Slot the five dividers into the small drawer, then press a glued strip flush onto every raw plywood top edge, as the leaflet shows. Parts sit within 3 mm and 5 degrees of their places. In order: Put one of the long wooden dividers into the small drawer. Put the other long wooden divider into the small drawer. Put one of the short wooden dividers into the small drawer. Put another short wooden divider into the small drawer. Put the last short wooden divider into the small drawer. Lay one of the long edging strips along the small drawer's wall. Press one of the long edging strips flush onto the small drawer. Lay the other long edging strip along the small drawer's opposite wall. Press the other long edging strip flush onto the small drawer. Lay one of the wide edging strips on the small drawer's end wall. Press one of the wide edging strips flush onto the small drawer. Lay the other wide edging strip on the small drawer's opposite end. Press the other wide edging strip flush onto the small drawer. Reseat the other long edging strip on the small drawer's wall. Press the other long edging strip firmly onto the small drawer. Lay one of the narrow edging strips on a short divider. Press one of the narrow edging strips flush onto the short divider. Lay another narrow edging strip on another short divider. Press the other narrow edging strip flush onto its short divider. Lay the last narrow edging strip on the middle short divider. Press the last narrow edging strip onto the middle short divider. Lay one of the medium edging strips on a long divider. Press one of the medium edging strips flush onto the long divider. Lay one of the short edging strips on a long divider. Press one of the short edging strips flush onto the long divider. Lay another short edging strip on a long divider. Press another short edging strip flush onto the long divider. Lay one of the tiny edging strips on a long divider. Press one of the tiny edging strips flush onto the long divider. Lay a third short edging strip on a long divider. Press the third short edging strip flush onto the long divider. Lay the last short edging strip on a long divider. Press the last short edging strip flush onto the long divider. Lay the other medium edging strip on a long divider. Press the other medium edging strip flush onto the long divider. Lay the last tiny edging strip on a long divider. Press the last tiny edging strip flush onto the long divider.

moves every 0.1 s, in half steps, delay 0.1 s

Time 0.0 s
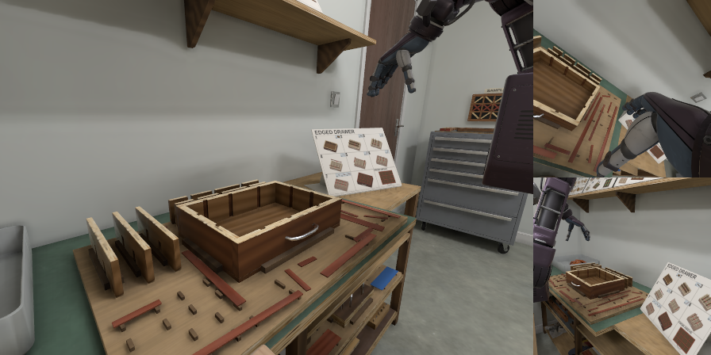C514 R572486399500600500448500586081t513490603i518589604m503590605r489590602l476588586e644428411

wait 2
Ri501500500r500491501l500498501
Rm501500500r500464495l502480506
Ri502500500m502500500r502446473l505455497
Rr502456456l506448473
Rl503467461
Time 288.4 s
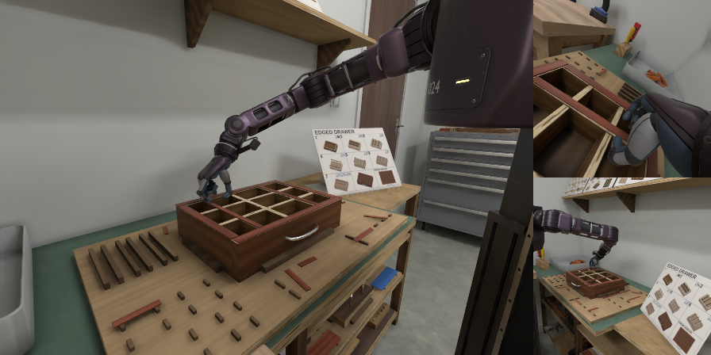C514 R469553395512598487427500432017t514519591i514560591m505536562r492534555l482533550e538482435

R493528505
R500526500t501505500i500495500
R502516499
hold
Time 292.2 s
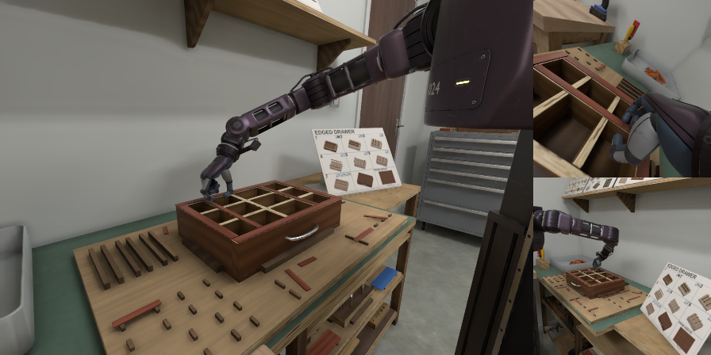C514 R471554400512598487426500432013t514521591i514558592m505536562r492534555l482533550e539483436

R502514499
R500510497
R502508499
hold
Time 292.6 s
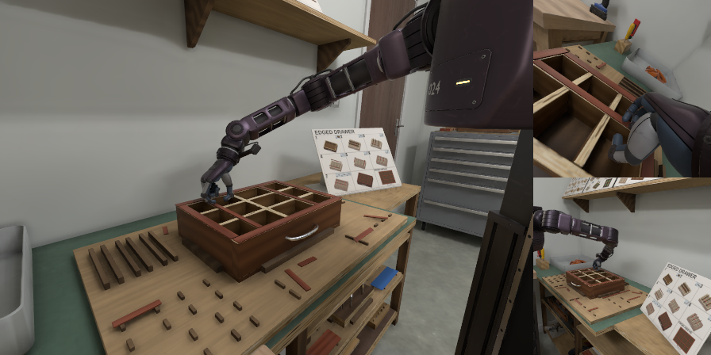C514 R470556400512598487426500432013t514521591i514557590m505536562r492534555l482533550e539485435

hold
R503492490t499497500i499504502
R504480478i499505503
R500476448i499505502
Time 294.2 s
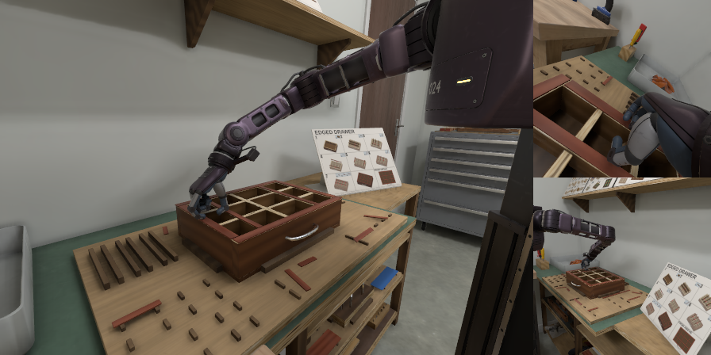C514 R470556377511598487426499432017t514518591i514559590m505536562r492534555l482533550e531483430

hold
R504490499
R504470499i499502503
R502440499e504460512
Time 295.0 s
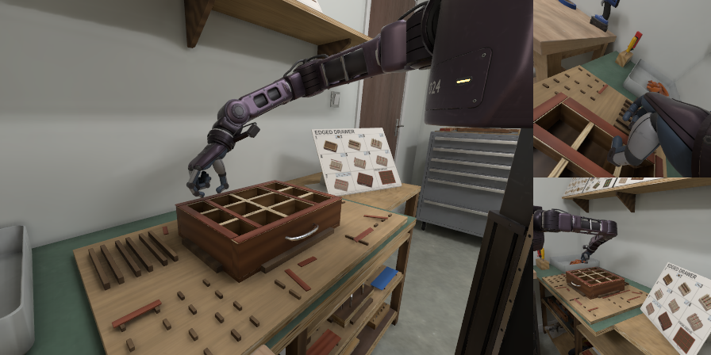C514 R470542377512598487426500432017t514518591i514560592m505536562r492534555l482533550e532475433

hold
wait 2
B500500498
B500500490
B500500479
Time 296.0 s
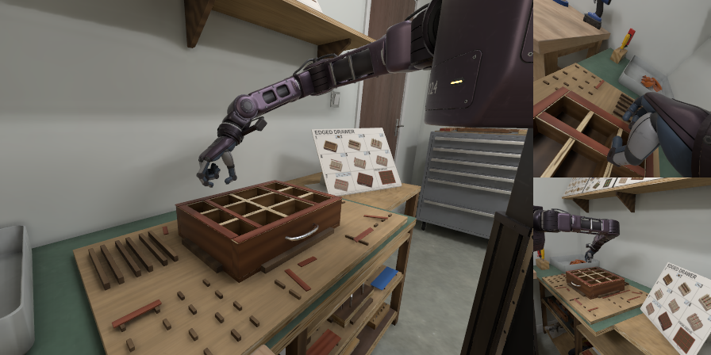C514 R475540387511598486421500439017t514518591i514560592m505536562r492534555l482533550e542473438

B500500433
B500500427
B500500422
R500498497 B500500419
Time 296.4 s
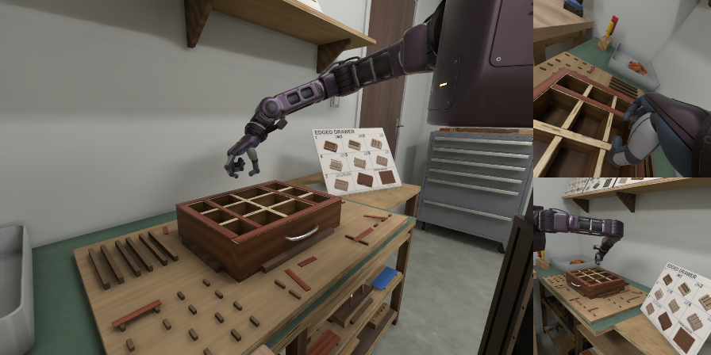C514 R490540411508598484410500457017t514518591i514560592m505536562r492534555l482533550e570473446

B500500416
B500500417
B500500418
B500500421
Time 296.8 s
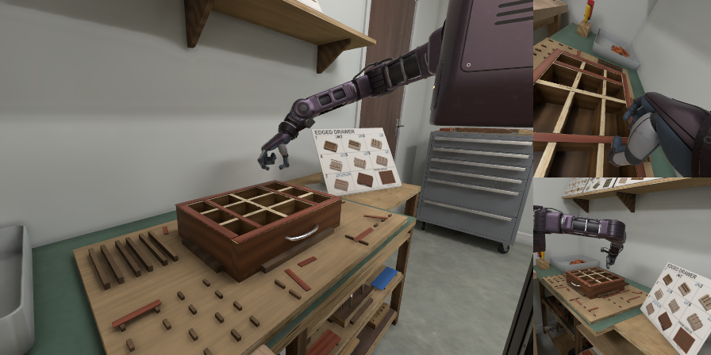C514 R510540429504598483403500477017t514518591i514560592m505536562r492534555l482533550e592473447

B500500426
B500500433
B500500441
B500500449
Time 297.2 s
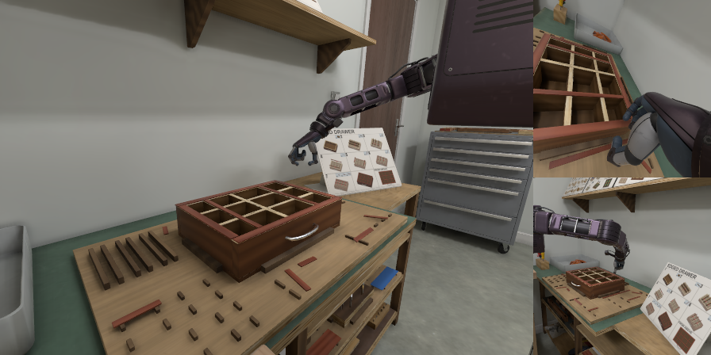C514 R536540445500598482400500501017t514518591i514560592m505536562r492534555l482533550e623473442

B500500459
B500500468
B500500480
hold
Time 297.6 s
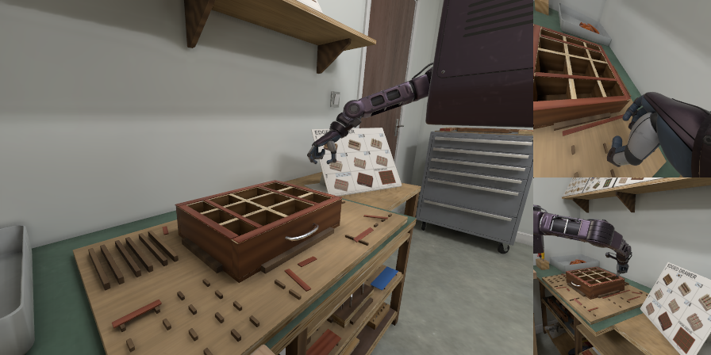C514 R549540450498598483401500511017t514518591i514560592m505536562r492534555l482533550e632473439

hold
hold
B500500499
hold
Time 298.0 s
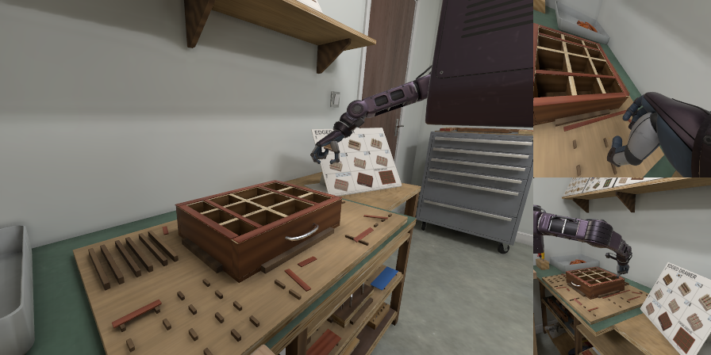C514 R550540450498598483401500513017t514518591i514560592m505536562r492534555l482533550e634473438

R500498497e504504499
Re504508499
Re504512499
R499496498e507512500
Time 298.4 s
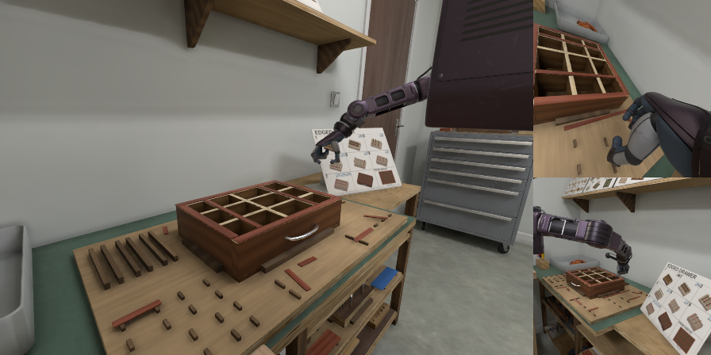C514 R551540450498598483401500513017t514518591i514560592m505536562r492534555l482533550e634474438

Re507514500
Re509518499
Re507520500
Re507520500
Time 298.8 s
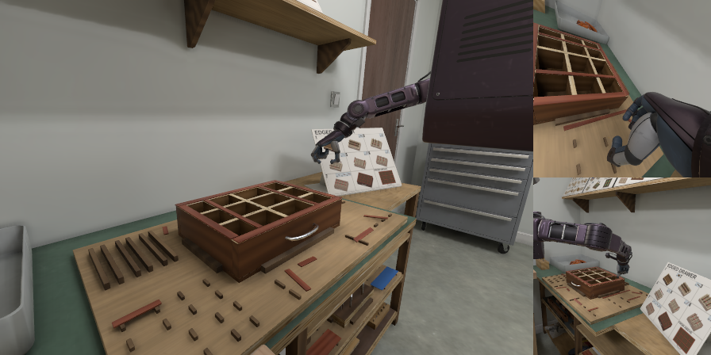C514 R551540450498598483401500513017t514518591i514560592m505536562r492534555l482533550e636478438

Re506524498
Re507522500
Re506526498
Re506528498
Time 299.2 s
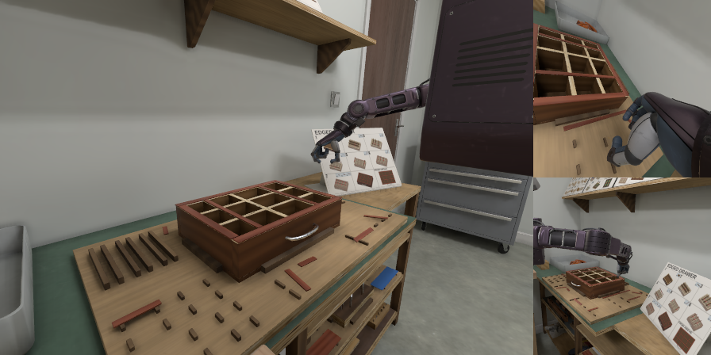C514 R551539450498598483401500513017t514518591i514560592m505536562r492534555l482533550e637481438

Re506526498
Re503520498
Re503524498
Re503528498
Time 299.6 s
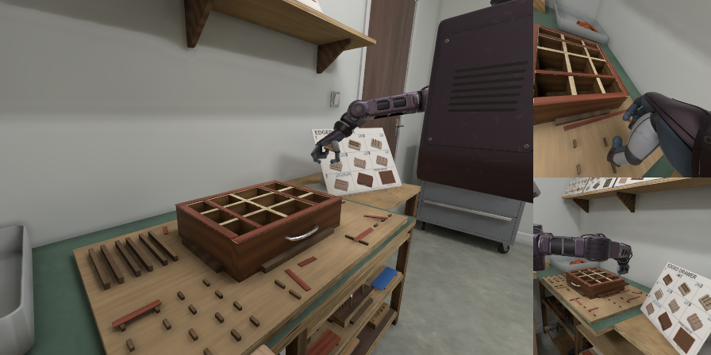C514 R551540450498598483401500513017t514518591i514560592m505536562r492534555l482533550e638487437

Re503530498
Re503530498
Re503530498
Re500528497
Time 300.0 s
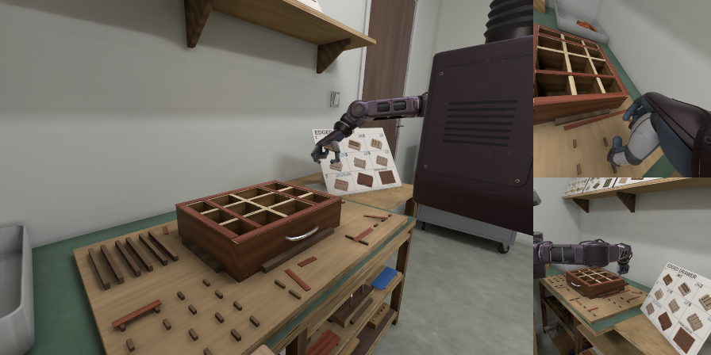C514 R551540450498598483401500513017t514518591i514560592m505536562r492534555l482533550e638492437

Re500524497
Re499520498
R498500497e500518500
Re500514500
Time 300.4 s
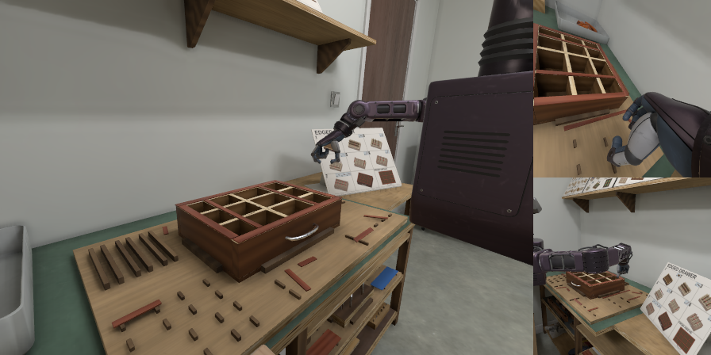C514 R551539450498598483401500513017t514518591i514560592m505536562r492534555l482533550e638498437

R499502498e502512499
hold
hold
hold
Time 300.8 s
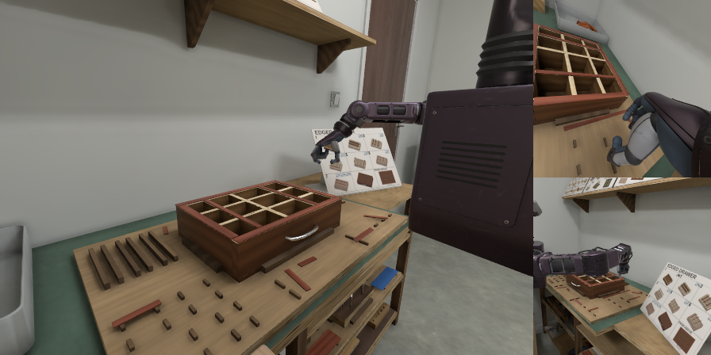C514 R551540450498598483401500513017t514518591i514560592m505536562r492534555l482533550e638499437

hold
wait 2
R494500495500504497500
R484500492501512492500
R472498488501520487500
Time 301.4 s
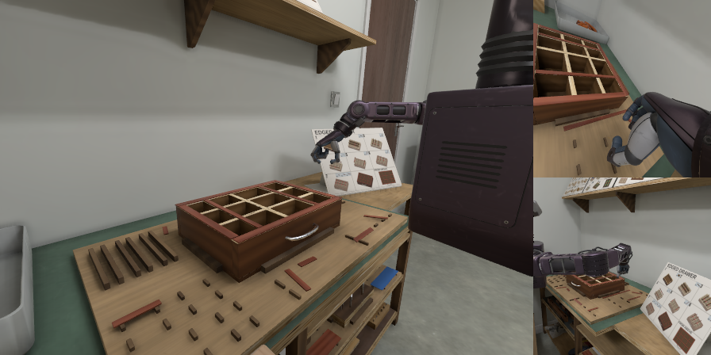C514 R550540450498598483401501514017t514518591i514560592m505536562r492534555l482533550e638499437

R462494488503528483500
R455490488507536483500
R447488488511540485500
R445484488513544491500
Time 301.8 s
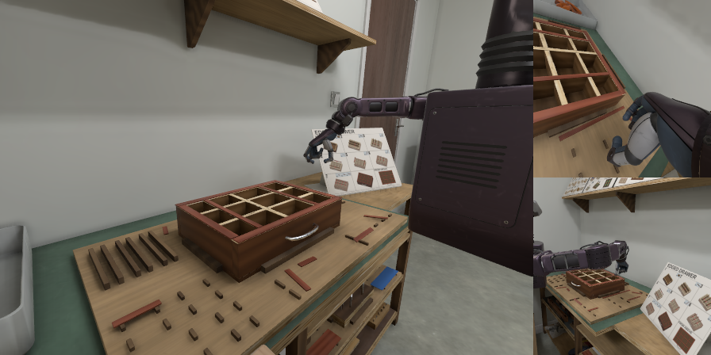C514 R543539448506599485407511535017t514518591i514560592m505536562r492534555l482533550e626491438

R444480491516546498500
R450476492518542504500
R455476492517536507500e454460486
R465480496515528507500e464466487
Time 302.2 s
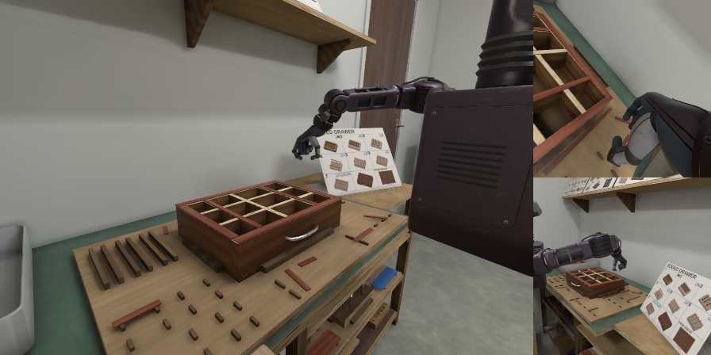C514 R533535447505600493420508559017t514518591i514560592m505536562r492534555l482533550e618485437

R475484496510520507500e475476489
R488492496506510505500
R495498496
hold
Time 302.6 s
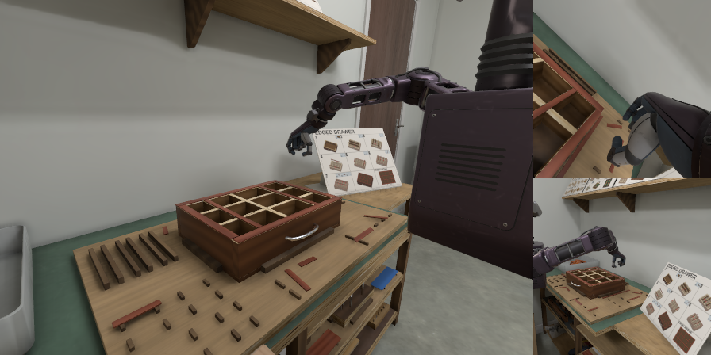C514 R528532447500600500429500571017t514518591i514560592m505536562r492534555l482533550e612480435

hold
hold
R500516497t500502500i500499500
R500536497t500503499i500497499m500500499r500500499l500500499
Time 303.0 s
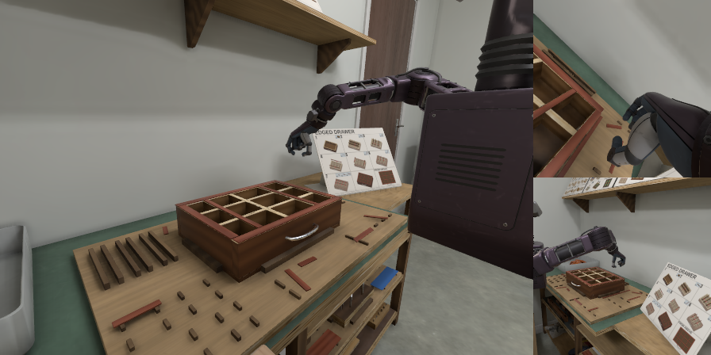C514 R527532447500600500429500571017t514518591i514560592m505536562r492534555l482533550e612480435

R500562497t500503500i500497500m500501500r499500500l501500500
R499582498t500502499i500498499
R498602497t500501500i500499500m500500501r500500501e484550516
R499612496i500498499m500499500r501500500e480552514
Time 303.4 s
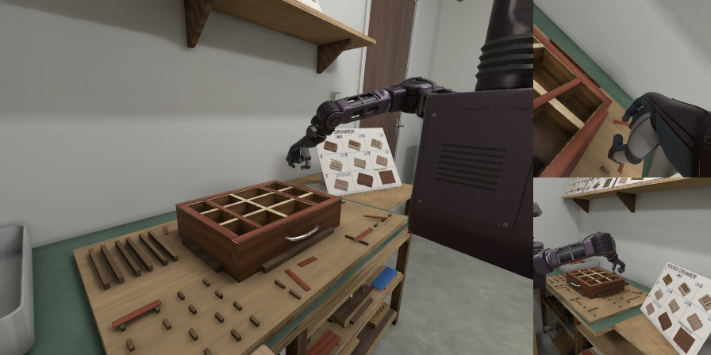C514 R528546447500600500429500571013t514522590i514557591m505537562r491534555l482533550e611486437

R499604496t500499500i500500501
R500588497500500500500t500500501
R499564498
R499544498m500501500r499500500
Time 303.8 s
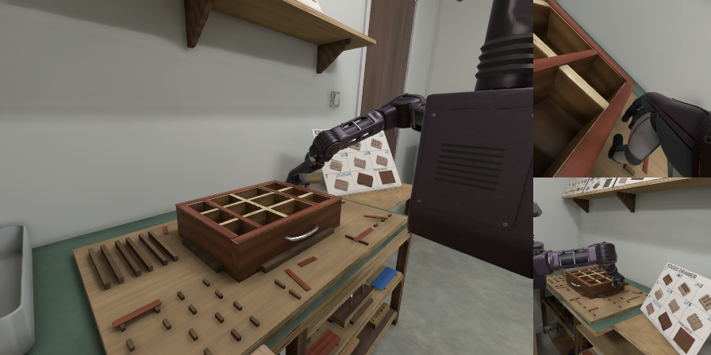C514 R528567447500600500429500571013t514521591i514557592m505536562r492534555l483533550e607499440

R499522498
Rt500500499
R500500497
hold
hold
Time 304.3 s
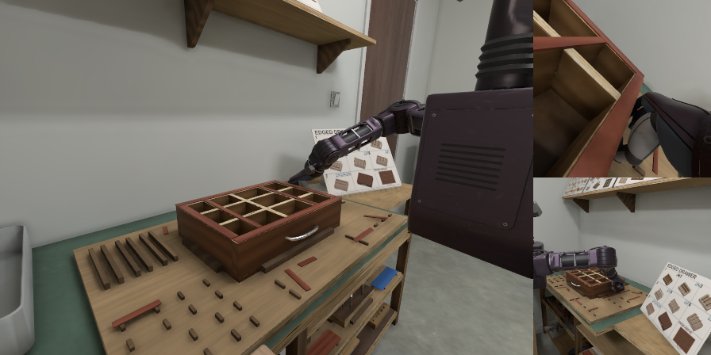C514 R528570447500600500429500571013t514522590i514557592m505537562r491533555l483533550e607501441

hold
R500510497
R500522497
R500528497
R499524498
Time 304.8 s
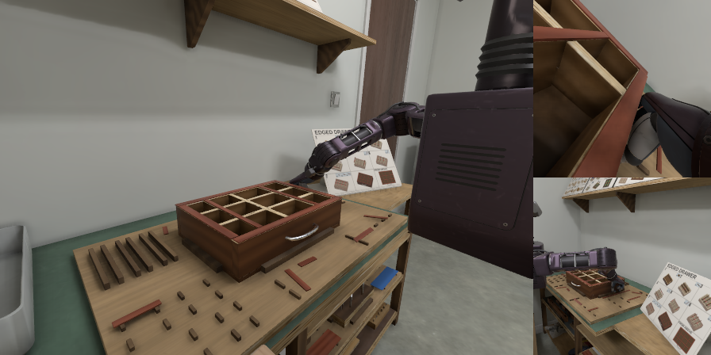C514 R528573447500600500429500571013t514522590i514557592m505537562r491533555l482533550e606502441

R500518497
R499510498
R492504503
R485502510
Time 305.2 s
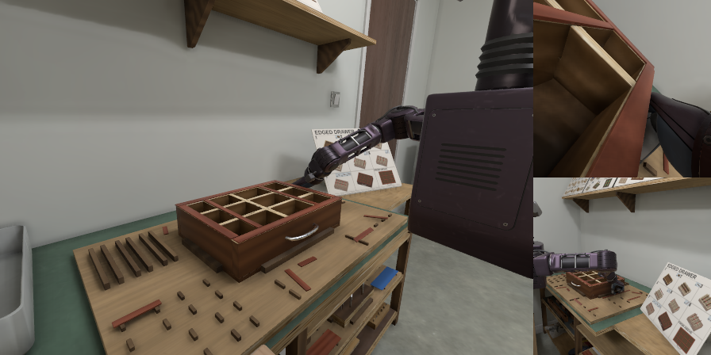C514 R528576447500600500429500571013t514522590i514557591m505537562r491533555l482533550e606505441

R480502517e483494497
R478502518
R478502518i499502501
R478500518i499503501
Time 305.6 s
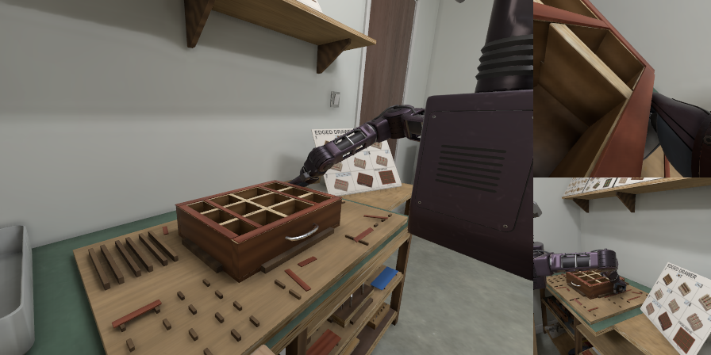C514 R523576451500600500429500571012t514522590i515556591m505537562r491533555l482533550e602505440

R478500518
R480502519
R478502518i499502502
R480500517i499503502
